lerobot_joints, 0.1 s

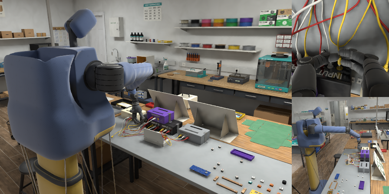R joints 86 -13 -126 56 -69 12 80, 818 167 32, 0 -21 -98, 13 97 -20, 0, tips 0 -15 159, 15 4 160, -15 12 160. Torso joints 903. Base. Camera -710 -1027 890, 77 56 -30, 59 -81 -1
{"j1.pos": 86.3, "j2.pos": -13.1, "j3.pos": -126.1, "j4.pos": 56.3, "j5.pos": -69.4, "j6.pos": 12.0, "j7.pos": 79.7, "grip.pos": 0, "thumb_x.pos": 0.0, "thumb_y.pos": -14.8, "thumb_z.pos": 159.1, "index_x.pos": 15.2, "index_y.pos": 4.2, "index_z.pos": 159.8, "middle_x.pos": -15.2, "middle_y.pos": 11.9, "middle_z.pos": 160.3, "t1.pos": 903.2, "forward.pos": 0.0, "left.pos": 0.0, "turn_left.pos": 0.0}

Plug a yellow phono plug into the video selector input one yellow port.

{"j1.pos": 86.2, "j2.pos": -13.2, "j3.pos": -126.3, "j4.pos": 55.8, "j5.pos": -69.3, "j6.pos": 12.1, "j7.pos": 79.3, "grip.pos": 0, "thumb_x.pos": 0.0, "thumb_y.pos": -11.5, "thumb_z.pos": 157.3, "index_x.pos": 15.2, "index_y.pos": 1.8, "index_z.pos": 158.4, "middle_x.pos": -15.2, "middle_y.pos": 9.2, "middle_z.pos": 159.1, "t1.pos": 903.2, "forward.pos": 0.0, "left.pos": 0.0, "turn_left.pos": 0.0}
